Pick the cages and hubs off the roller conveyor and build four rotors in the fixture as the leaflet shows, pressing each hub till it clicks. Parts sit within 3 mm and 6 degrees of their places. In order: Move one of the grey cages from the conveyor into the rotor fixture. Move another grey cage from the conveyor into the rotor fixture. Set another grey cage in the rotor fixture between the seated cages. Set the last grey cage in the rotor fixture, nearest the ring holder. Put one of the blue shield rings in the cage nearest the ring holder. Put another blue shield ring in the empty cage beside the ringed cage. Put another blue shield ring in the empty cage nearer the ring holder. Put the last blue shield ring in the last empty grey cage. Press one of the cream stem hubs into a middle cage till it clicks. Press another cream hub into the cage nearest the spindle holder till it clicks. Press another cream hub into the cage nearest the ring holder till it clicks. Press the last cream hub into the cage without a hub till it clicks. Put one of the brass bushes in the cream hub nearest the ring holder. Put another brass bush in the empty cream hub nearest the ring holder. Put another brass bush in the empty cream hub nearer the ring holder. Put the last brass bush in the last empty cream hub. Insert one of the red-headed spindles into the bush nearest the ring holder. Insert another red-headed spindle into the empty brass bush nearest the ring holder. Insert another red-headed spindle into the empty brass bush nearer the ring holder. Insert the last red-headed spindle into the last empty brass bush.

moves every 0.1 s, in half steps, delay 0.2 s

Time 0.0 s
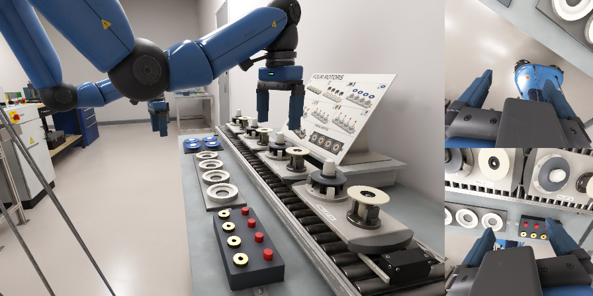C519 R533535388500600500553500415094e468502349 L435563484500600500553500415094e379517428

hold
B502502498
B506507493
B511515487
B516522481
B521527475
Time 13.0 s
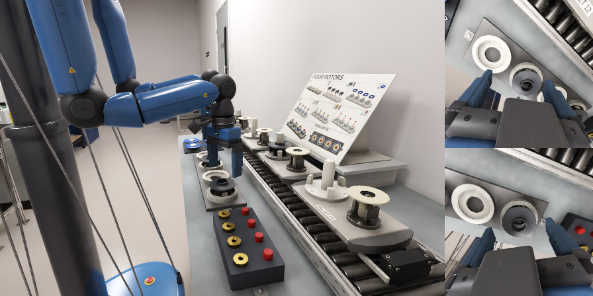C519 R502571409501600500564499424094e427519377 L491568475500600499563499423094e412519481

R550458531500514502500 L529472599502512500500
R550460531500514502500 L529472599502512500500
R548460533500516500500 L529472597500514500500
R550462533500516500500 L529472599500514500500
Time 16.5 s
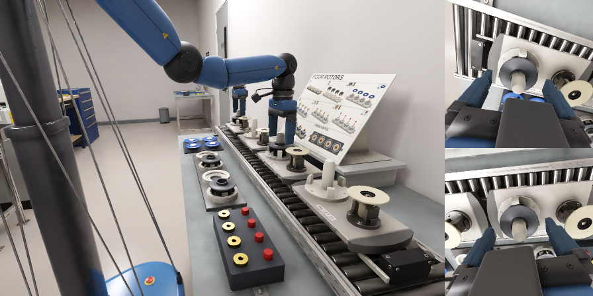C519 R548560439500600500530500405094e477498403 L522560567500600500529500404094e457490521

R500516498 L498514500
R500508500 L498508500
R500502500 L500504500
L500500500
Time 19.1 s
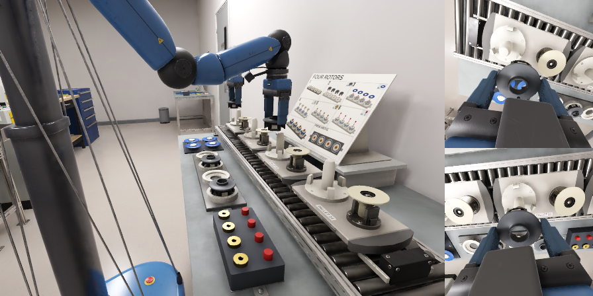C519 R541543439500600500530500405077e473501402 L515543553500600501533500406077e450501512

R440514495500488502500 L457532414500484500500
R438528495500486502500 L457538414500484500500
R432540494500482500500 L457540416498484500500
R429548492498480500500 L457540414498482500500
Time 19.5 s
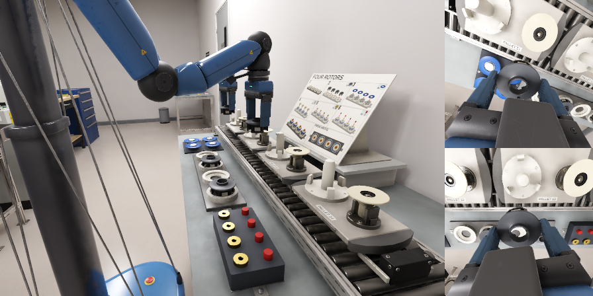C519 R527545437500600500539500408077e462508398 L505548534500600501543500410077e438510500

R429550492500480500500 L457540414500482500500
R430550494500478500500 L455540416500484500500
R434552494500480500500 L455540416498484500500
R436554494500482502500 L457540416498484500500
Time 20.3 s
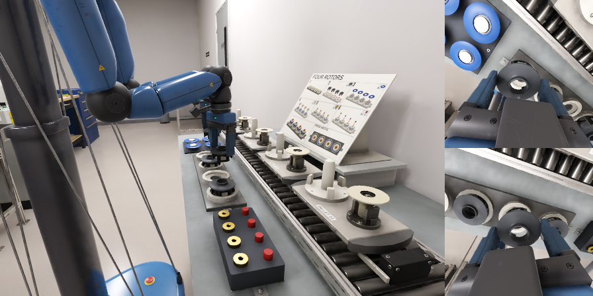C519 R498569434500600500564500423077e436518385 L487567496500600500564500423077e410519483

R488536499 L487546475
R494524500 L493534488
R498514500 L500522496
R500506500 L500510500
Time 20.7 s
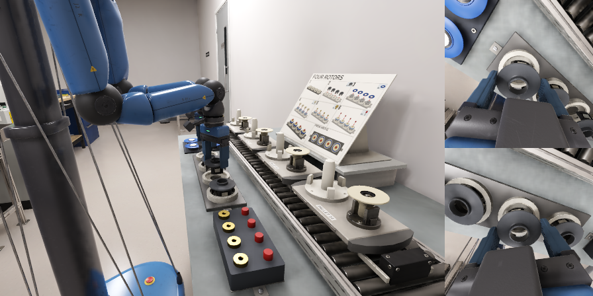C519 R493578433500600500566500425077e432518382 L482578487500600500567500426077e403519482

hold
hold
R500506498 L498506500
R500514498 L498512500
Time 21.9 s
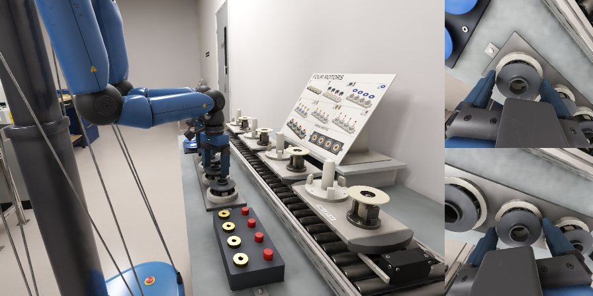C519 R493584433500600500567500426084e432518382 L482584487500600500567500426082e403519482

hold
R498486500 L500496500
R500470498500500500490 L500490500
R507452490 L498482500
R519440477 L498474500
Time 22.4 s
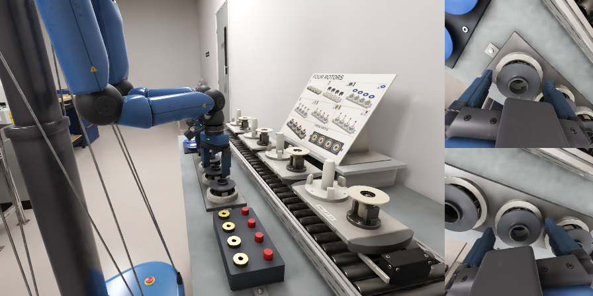C519 R493583433500600500567500426094e432519382 L482584487500600500567500426094e403519482

R538446454 L498468502
R554458431 L496466506
R562466420500500500500 L491470519500496500500
R564472418 L486476529500494500500
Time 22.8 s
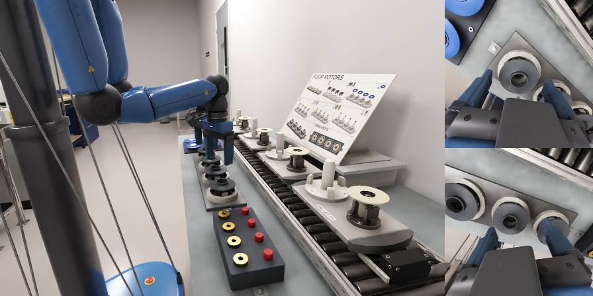C519 R498572428500600500567500426084e433519382 L482578488500600500567500426094e402519482

R566474420 L478484539500494500500
R564474420 L477490549500492500500
R564472418 L475496551500490502500
R566472418 L473498552500488502500
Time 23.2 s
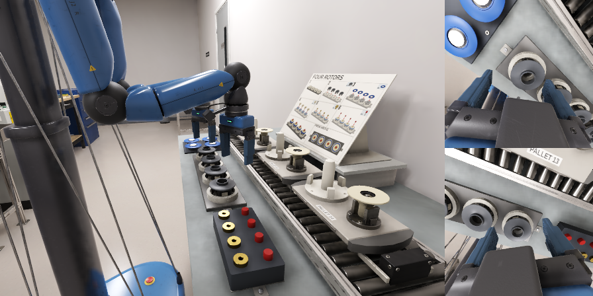C519 R512565410500600501567501426084e438518381 L479573494500600500570500428094e399519481

R566474418 L473500552500488500500
R566474418 L473500552502488500500
R566472418 L473500552502488500500
R564472418 L475502551500490500500
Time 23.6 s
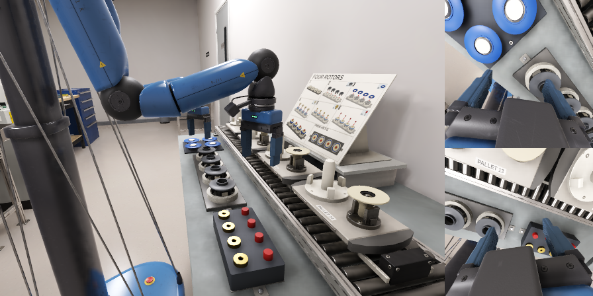C519 R525560394500600501567501426084e449516380 L473572504500600499575499434094e397519480

R564474418 L475508549500490500500
R566476420 L476512545502490502500
R568480422 L480518537502492502500
R570484422 L486524529502494500500
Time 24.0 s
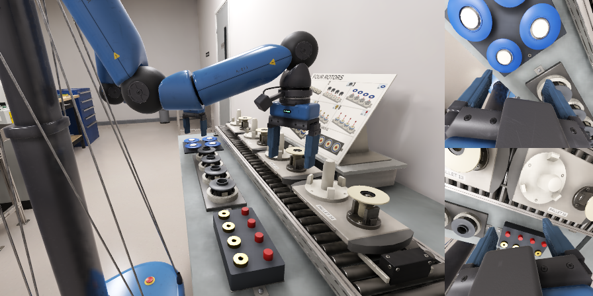C519 R539554376500600500567501426084e463511375 L467573515501600499580499441094e397519478

R570490426 L491526519
R566496434500500498500 L495524512500498500500
R555502447 L496522506500498500500
R544504460 L498518502
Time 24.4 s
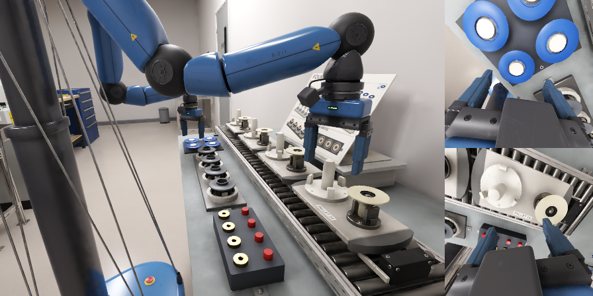C519 R557550357499600500567501426084e479501368 L463578523500600500584500445094e398519478

R527508476 L498512502
R513510487 L498506502
hold
L500500500
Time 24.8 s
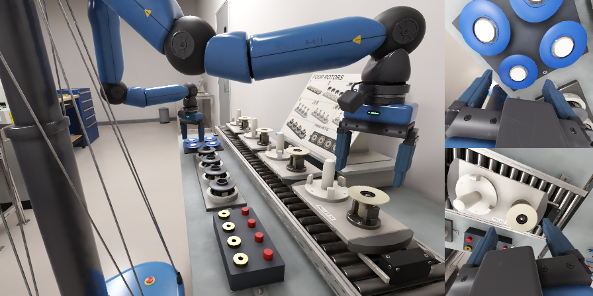C519 R567551348500600501567501426084e488492363 L463583524500600499584500446094e398519478

hold
hold
L500508500
L500518500
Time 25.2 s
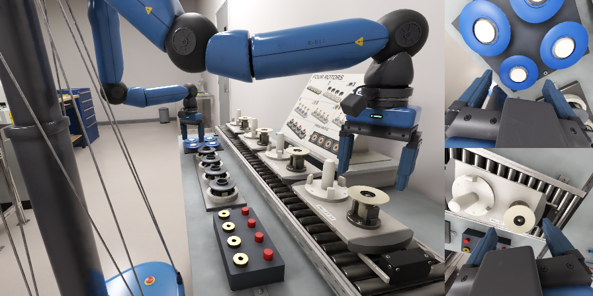C519 R567552347500600500567500426084e489491363 L463583524500600500584500446094e398519478

L498524500
L498526500
L500522500
L500514500
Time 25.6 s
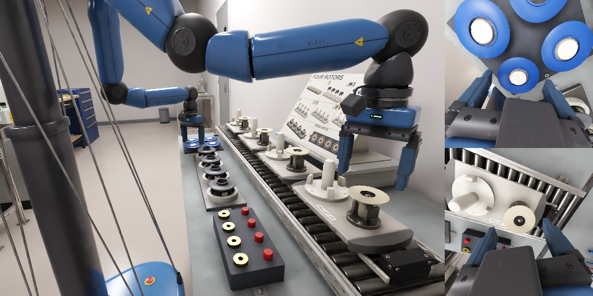C519 R567552347500600500567500426084e489491363 L463586524500600499584500446094e398519478

L500506500
hold
hold
L500498500500500500475
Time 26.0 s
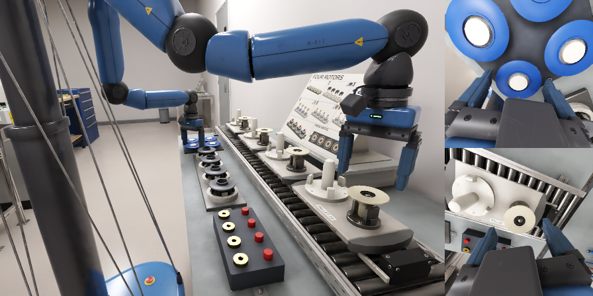C519 R567552347500600500567500426084e489491363 L463590524500600499584500446094e399519478

hold
hold
hold
hold
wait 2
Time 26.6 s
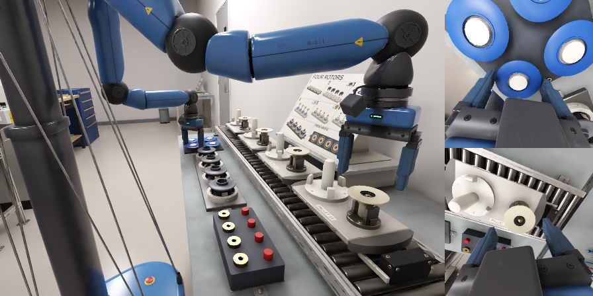C519 R567552347500600500567500426084e489491363 L463590524500600500584500446082e399519478

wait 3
L500486500
L500470500
L502452494
L507440484
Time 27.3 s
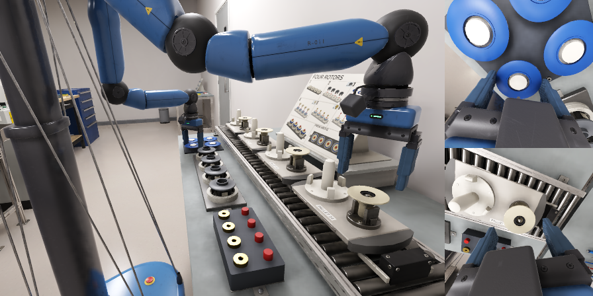C519 R567552347500600500567500426084e489491363 L463589524500600500584500446081e398519478

L520448457
L532462432
L541478416
L547492405
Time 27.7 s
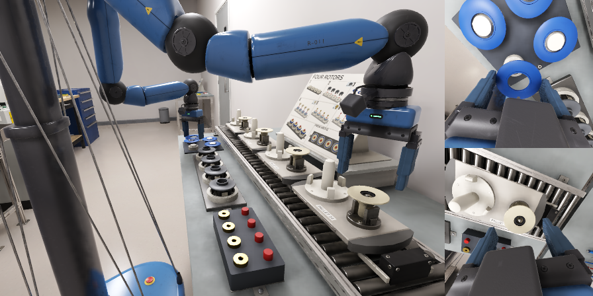C519 R567552347500600500567500426084e489491363 L465577520500600500584500446081e397519478

L549498405
R500500500 L545502411
L536508426
L527516444
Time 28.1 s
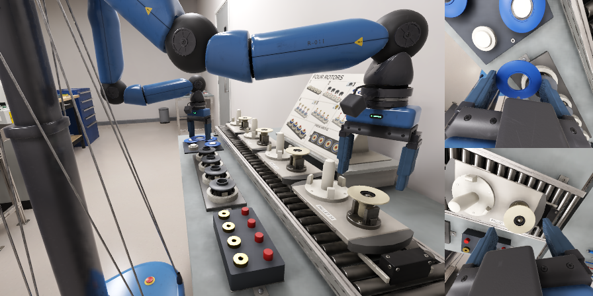C519 R567552347500600500567500426084e489491363 L474574503500600500584500446081e398519481

L516518467
L507516486500502500500
L502510496
hold
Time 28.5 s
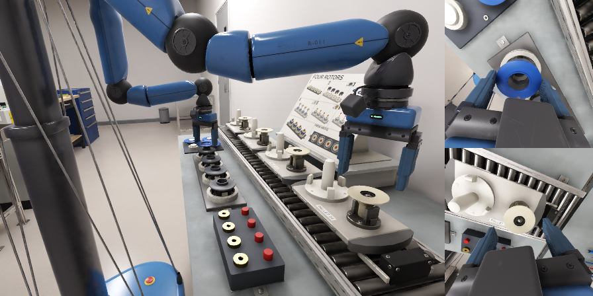C519 R567552347500600500567500426084e489491363 L482577488500600500584500446081e402519482

L500500500
hold
hold
L500504500
L500510500
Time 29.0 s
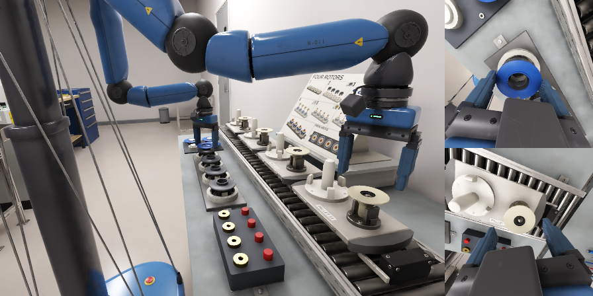C519 R567552347500600500567500426084e489491363 L482578487500600500584500445081e402519482

L500516500
L500516500
L500512500
L500508500500500500513
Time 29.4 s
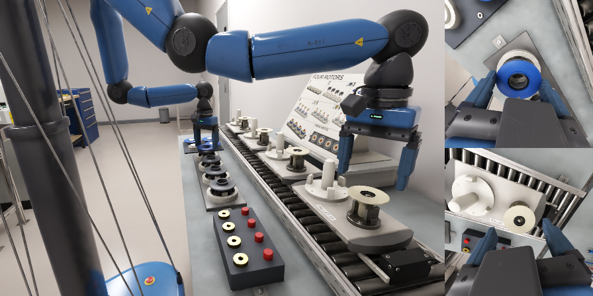C519 R567552347500600500567500426084e489491363 L482581487500600500584500445081e402519482

hold
hold
hold
hold
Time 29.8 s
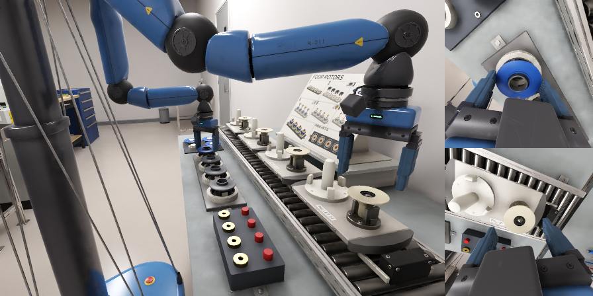C519 R567552347500600500567500426084e489491363 L482583487500600500584500445081e403519482

hold
hold
hold
L498486500
L498472504
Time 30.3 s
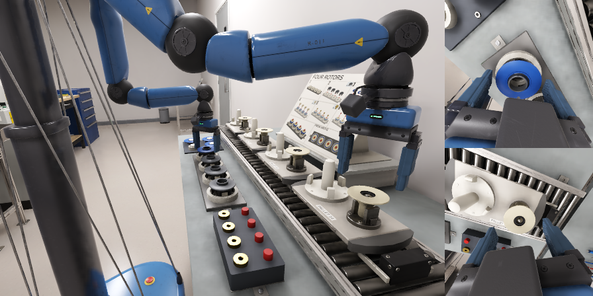C519 R567552347500600500567500426084e489491363 L482583487500600500584500445094e403519482

L501460520
L504454542
L510468570500498500500
L511486594
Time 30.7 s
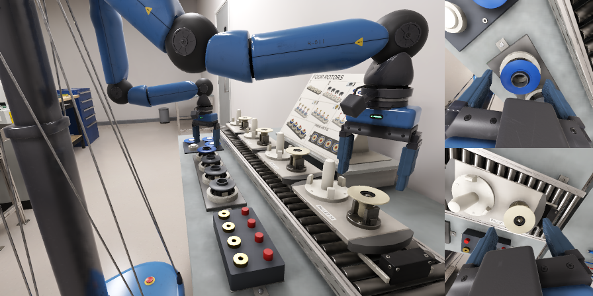C519 R567552347500600500567500426084e489491363 L482576490500600500584500445094e402519482

L512496606
L512500606
L509512600
L509522590
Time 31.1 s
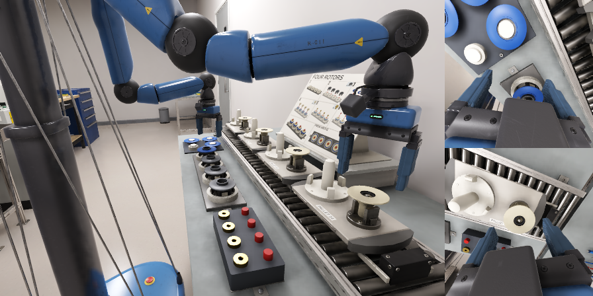C519 R567552347500600500567500426084e489491363 L484572508500600500584500446094e408519484

L508534566
L504542538
L501536516
L500522504
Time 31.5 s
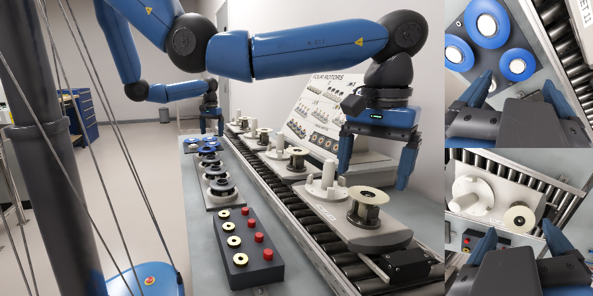C519 R567552347500600500567500426084e489491363 L486577527500600499584500446094e416518489

L500510500
hold
hold
hold
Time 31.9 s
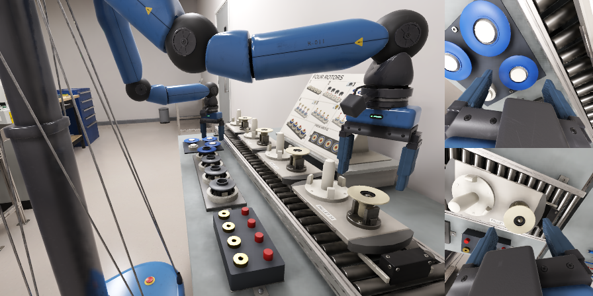C519 R567552347500600500567500426084e489491363 L486583529500600500584500446094e417518490

L500508500
L500518502
L500526502
L498528500
L500522500
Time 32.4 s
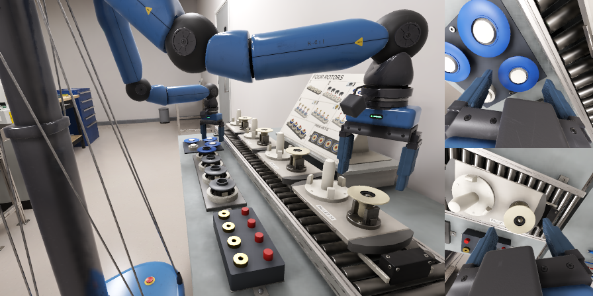C519 R567552347500600500567500426084e489491363 L486585529500600500584500446094e417518490

L500512500
L500504500
hold
L500500500
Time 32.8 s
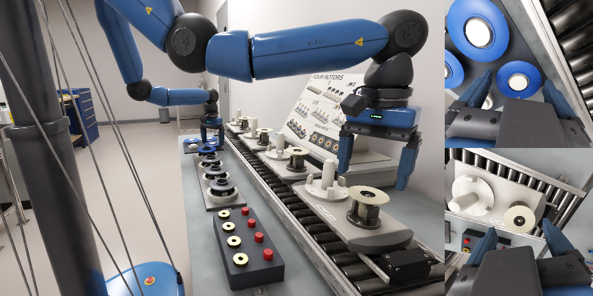C519 R567552347500600500567500426084e489491363 L486590530500600500584500446094e418517490

L500500500500500500475
hold
hold
hold
hold
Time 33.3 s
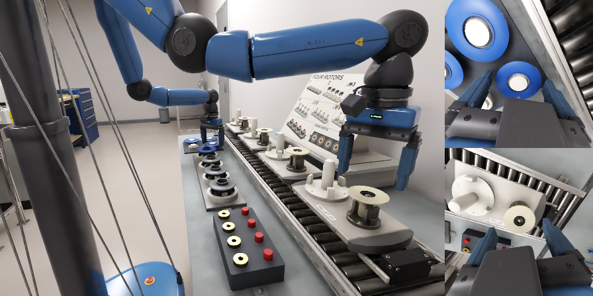C519 R567552347500600500567500426084e489491363 L486590530500600500584500446087e418517490

hold
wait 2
L500488500
L500474500
L498456496
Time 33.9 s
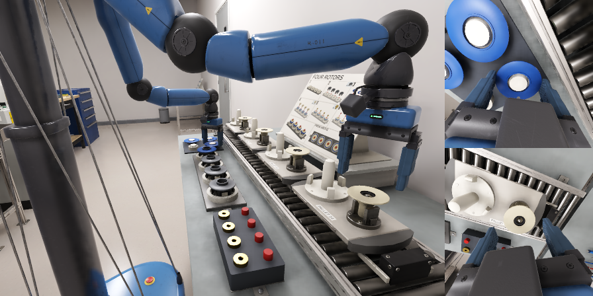C519 R567552347500600500567500426084e489491363 L486590530500600500584500446081e418517490

L499444488
L500448464
L499458440
L499474418
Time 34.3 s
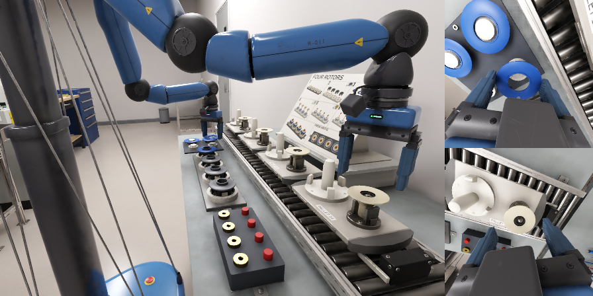C519 R567552347500600500567500426084e489491363 L486581528500600500584500446081e417518489

L501490404
L500496400
L500498400
L500500400
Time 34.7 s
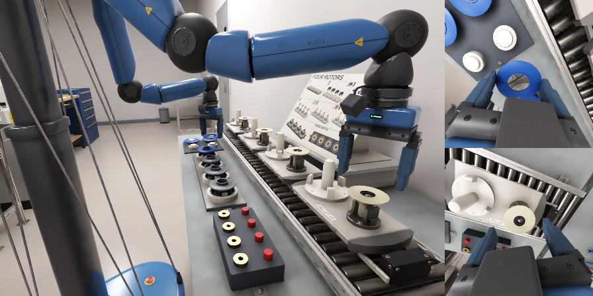C519 R567552347500600500567500426084e489491363 L487575508500600501584501446081e411519485

L502500400498500498500
L502500398
L500500400
L501502406
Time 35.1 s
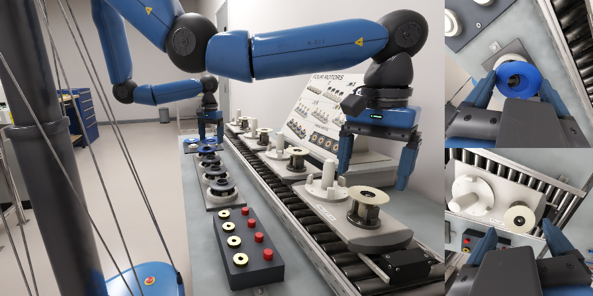C519 R567552347500600500567500426084e489491363 L487574486500600501584500446081e407519482

L501504414
L500510430
L501516448
L500518470
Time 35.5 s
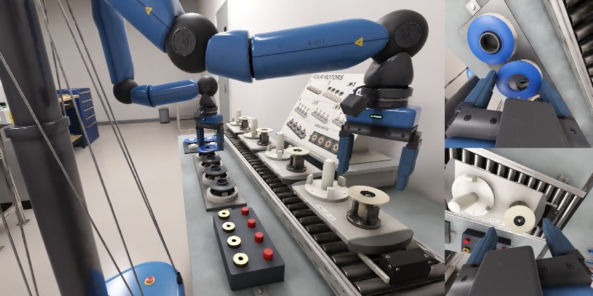C519 R567552347500600500567500426084e489491363 L487575468500600501584500446081e408519481

L501514488
L500508498
hold
hold
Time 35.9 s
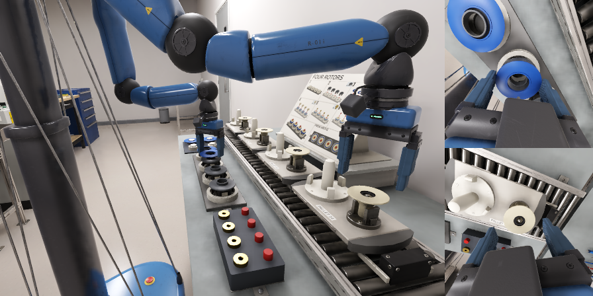C519 R567552347500600500567500426084e489491363 L488579460500600500584500446081e410519480

hold
L500506498
L498512498
L498516500
L498516500
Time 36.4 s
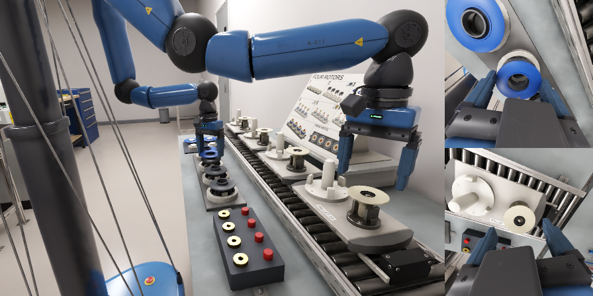C519 R567552347500600500567500426084e489491363 L488579460500600500584500446081e410519480

L500512500
L500508500500500500513
hold
hold
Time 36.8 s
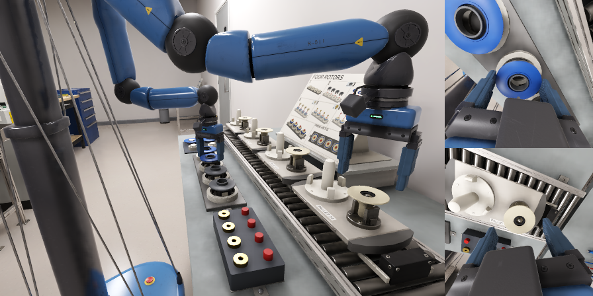C519 R567552347500600500567500426084e489491363 L488583460500600500584500446081e410519480

hold
hold
hold
hold
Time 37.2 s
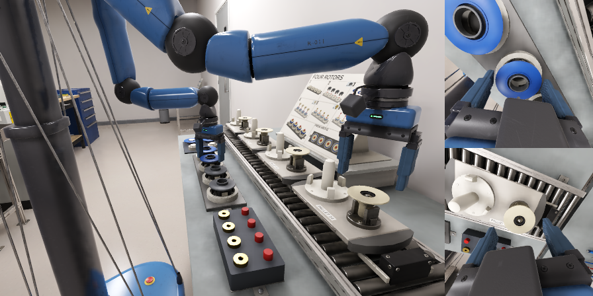C519 R567552347500600500567500426084e489491363 L488583460500600500584500446094e410519480

hold
L500486500
L498470504
L493458520
L486454541
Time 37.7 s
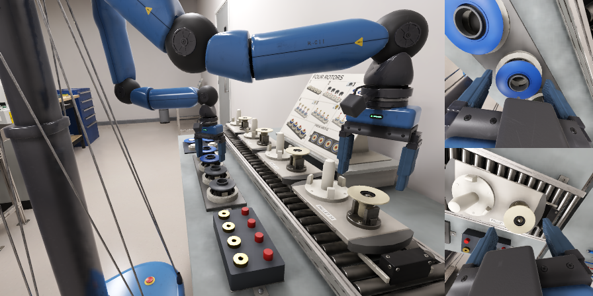C519 R567552347500600500567500426084e489491363 L488582460500600500584500446094e410519480

L478468567
L469486592
L466496602
L466498604
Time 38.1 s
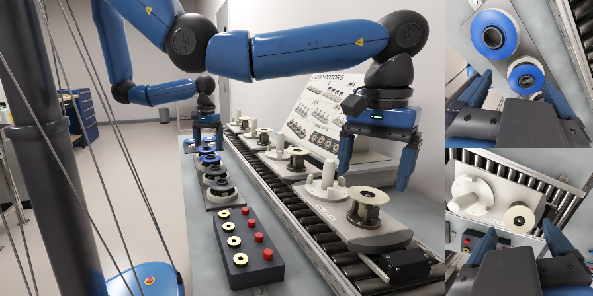C519 R567552347500600500567500426084e489491363 L485573469500600500584499446094e405519482

L466500604
L466502604
L466502604
L466500606
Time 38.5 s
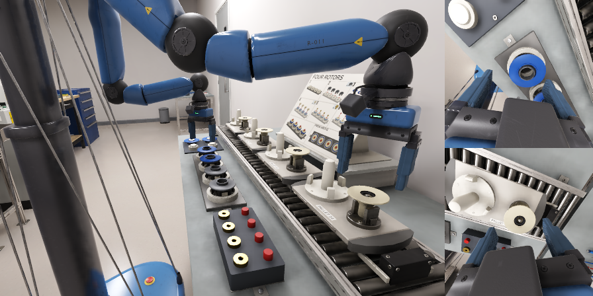C519 R567552347500600500567500426084e489491363 L477572492501600499584499446094e398519481

L466500606
L464500606
L466500606502502502500
L468502604
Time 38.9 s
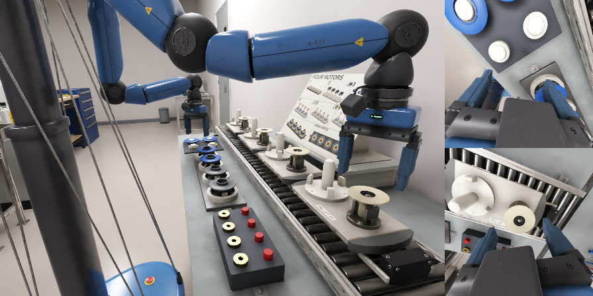C519 R567552347500600500567500426084e489491363 L469573515501600499584499446094e398519479

L467512600
L471522590
L480534565
L486542541
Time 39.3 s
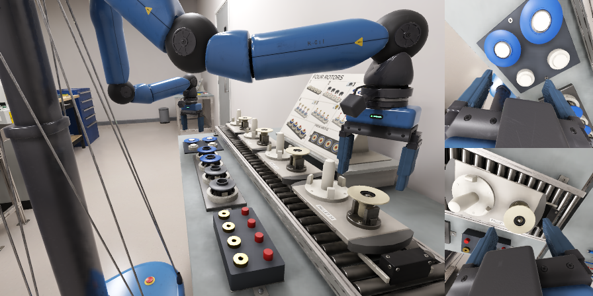C519 R567552347500600500567500426084e489491363 L461574538500600499584499445094e404519482

L493536520
L498522506
L500510500
hold
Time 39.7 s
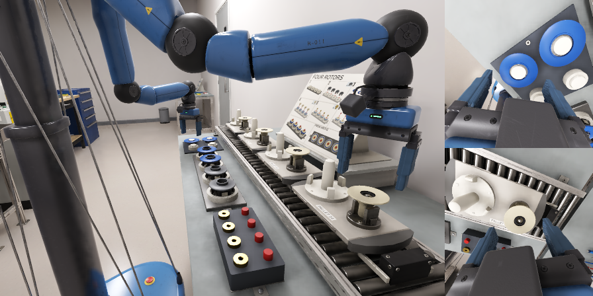C519 R567552347500600500567500426084e489491363 L458582548500600499584500445094e407519486

hold
L500508500
L500518502
L500526502
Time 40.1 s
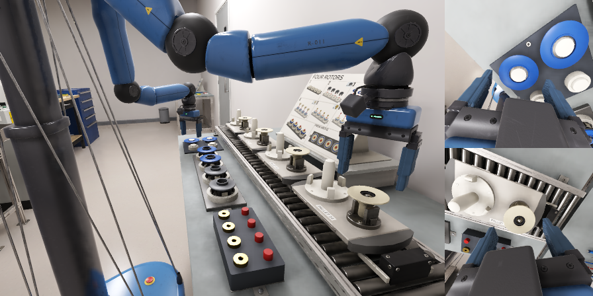C519 R567552347500600500567500426084e489491363 L458583548500600500584500445094e407519486

L500528502
L500522500
L500512498
L500504500
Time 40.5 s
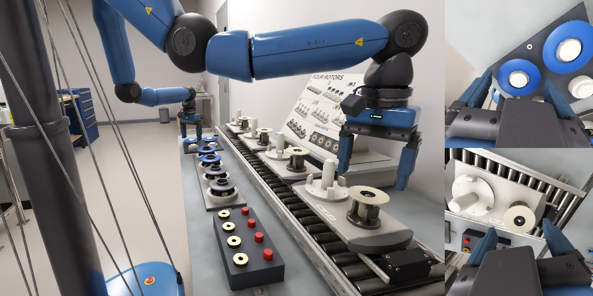C519 R567552347500600500567500426084e489491363 L458588548500600500584500445094e408519487

L498502500
hold
L500500498500500500475
L500498500
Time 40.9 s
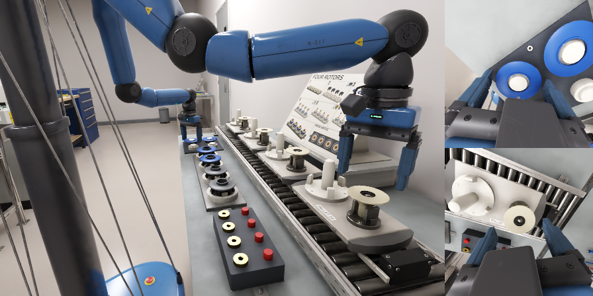C519 R567552347500600500567500426084e489491363 L458590548500600500584500445094e408519487

hold
hold
hold
hold
hold
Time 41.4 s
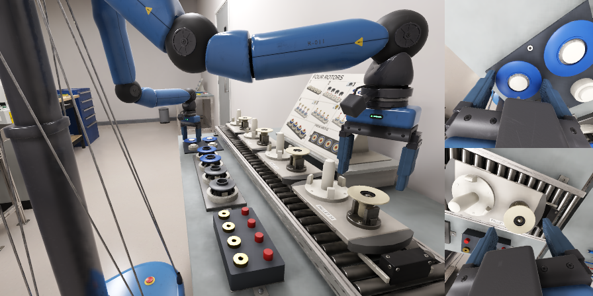C519 R567552347500600500567500426084e489491363 L458590548500600500584500445081e408519487

hold
L500488500500500500490
L500472498
L502454494
L503442486
